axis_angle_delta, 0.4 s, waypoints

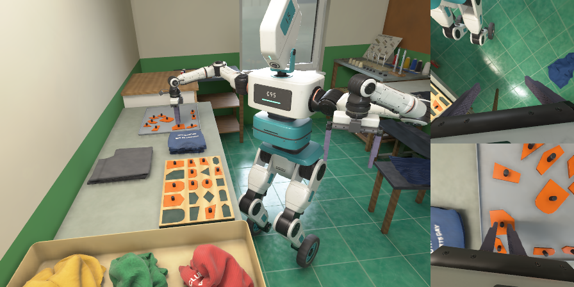R 193 -663 827, 0 0 -100, -74 -68 0, 27. L 320 430 1015, 0 0 -100, -35 94 0, 128. Base. Camera 1216 702 1529, -62 -63 -46, -70 72 -4

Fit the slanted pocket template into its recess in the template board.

right position: 0.1 0.1 -2.1; rotation: 0.28 -0.96 -0.08 0.2
left position: 0.0 0.0 0.0
